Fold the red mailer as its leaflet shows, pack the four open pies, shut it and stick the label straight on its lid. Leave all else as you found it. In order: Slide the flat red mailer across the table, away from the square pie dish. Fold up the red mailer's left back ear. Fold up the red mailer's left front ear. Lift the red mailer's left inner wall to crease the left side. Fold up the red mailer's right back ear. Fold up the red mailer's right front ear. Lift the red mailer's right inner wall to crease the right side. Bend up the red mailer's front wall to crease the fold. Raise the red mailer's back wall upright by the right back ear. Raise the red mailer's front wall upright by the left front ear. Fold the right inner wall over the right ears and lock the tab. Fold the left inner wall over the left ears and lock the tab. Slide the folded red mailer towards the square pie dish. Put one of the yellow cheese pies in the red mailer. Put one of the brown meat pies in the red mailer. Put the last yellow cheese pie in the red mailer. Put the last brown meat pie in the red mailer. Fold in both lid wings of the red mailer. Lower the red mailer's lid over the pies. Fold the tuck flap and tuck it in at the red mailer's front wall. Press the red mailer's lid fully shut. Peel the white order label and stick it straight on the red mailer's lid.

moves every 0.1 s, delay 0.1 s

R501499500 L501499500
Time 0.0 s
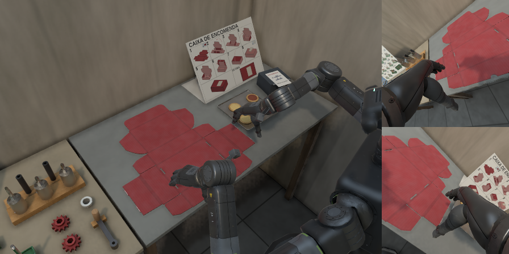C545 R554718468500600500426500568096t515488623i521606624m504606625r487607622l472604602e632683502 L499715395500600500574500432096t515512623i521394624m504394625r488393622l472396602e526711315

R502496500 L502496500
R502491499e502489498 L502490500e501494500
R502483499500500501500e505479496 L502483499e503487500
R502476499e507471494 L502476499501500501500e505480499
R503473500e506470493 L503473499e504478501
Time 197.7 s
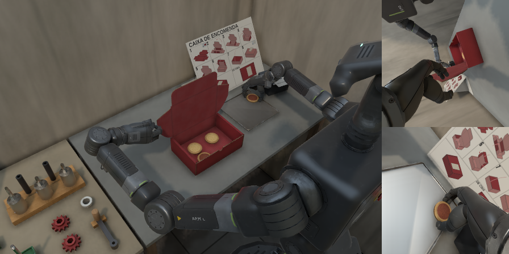C545 R575745546501600502416500555057t515510624i524581625m506582625r490541566l479539559e641702471 L460701451517542589402500519040t515481624i524426625m506426625r490460566l478460559e481695363

Rt500502500i500499500m500499500
Rt501507500i500498500m500499500r500500498l500500499
Rt501509500r500500497l500500497
Ri500497500m500497500
Ri500496500r500500497
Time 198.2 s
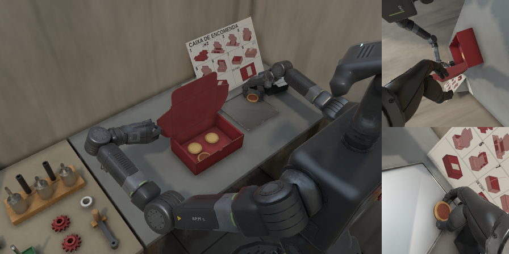C545 R575744546501600502416500555055t515511625i524581625m506582625r490541564l479539558e641702471 L460701451517542589402500519040t515481624i524426625m506426625r490460566l478460559e481695363

Rm500496499r500500497l501501498
Rt500506499i500495499m500496499l501501498
Rr500500497l500501498
R500496499
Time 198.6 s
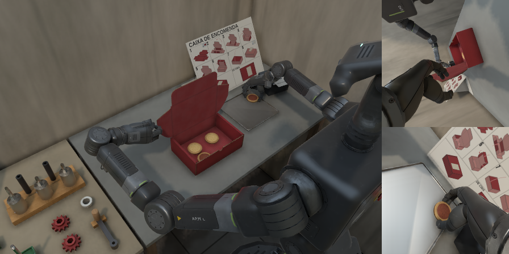C545 R575745546501600502416500555053t515512624i524579625m507580625r490541561l479540555e641702471 L460701451517542589402500519040t515481624i524426625m506426625r490460566l478460559e481695363

R500490499t500507500i499497500r500501498l500501498
R500481499500495500500
R501473500500488500500
R498471490500482500500
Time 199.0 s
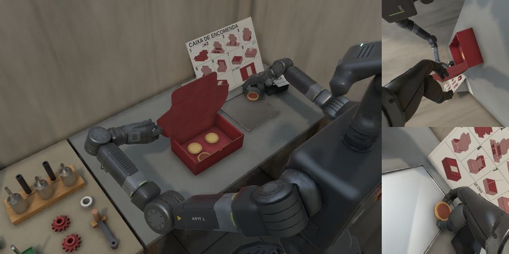C545 R575739546501600502413500549052t515512624i523579625m507580625r490541559l479541553e642700473 L460701451517542589402500519040t515481624i524426625m506426625r490460566l478460559e481695363

R491476473500481500500
R485482458500481500500
R483485451500480500500
R483485449500480500500
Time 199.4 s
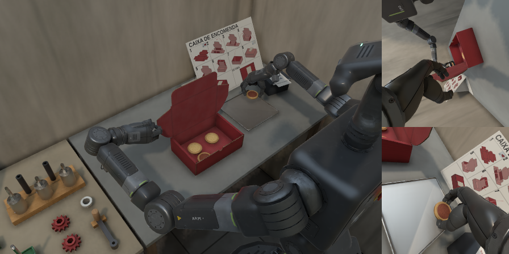C545 R570731533501600502403500524052t515513624i523579625m507580625r490541559l479541553e644700473 L460701451517542589402500519040t515481624i524426625m506426625r490460566l478460559e481695363

R483486448499481500500
R483486448499481500500
R482487449499480500500
R482486449500480500500
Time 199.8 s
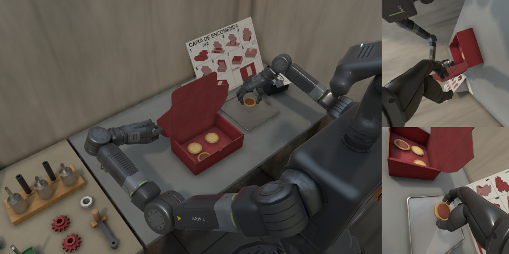C545 R564726513500600502400500498052t515513624i523579625m507580625r490541559l479541553e645702471 L460701451517542589402500519040t515481624i524426625m506426625r490460566l478460559e481695363

R482486448500480500500
R480488451499481500500
R473491456499482500500
R466494459499482500500
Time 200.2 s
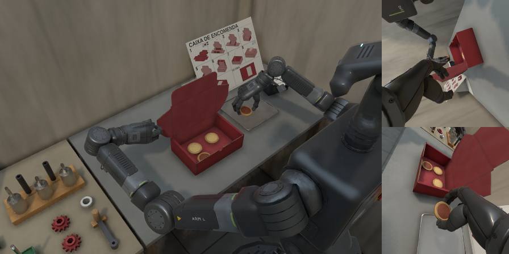C545 R555722494500600502404501472052t515513624i523579625m507580625r490541559l479541553e640703471 L460701451517542589402500519040t515481624i524426625m506426625r490460566l478460559e481695363

R461496461500481500500
R460497463500481500500
R460497463500481501500
R465503463499485501500
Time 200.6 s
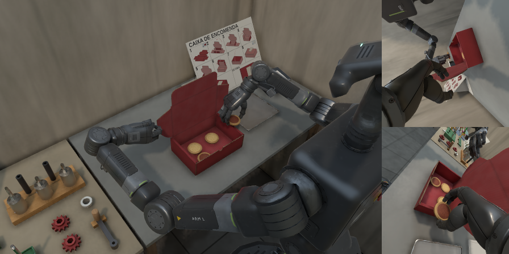C545 R539721480499600502414501448052t515513624i523579625m507580625r490541559l479541553e625703471 L460701451517542589402500519040t515481624i524426625m506426625r490460566l478460559e481695363

R471514464499490500500e472509487
R481527470500495500500
R492537479
R500538488
